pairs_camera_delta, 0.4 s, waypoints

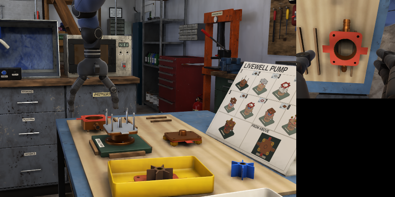R -204 25 1288, 0 99 16, -96 4 -29, 142, tips 0 -83 176, 15 81 178, -15 81 178. Base. Camera 331, 1 -99 -16

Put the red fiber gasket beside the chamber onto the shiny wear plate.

position x=+0 y=+45 z=+4 rotation rx=+0.3 ry=-0.3 rz=-0.1 grip=+1 thumb thumb_x=+0 thumb_y=+0 thumb_z=+0 index index_x=+0 index_y=+0 index_z=+0 middle middle_x=+0 middle_y=-1 middle_z=-1 | base forward=+0 left=+0 turn_left=+0.0
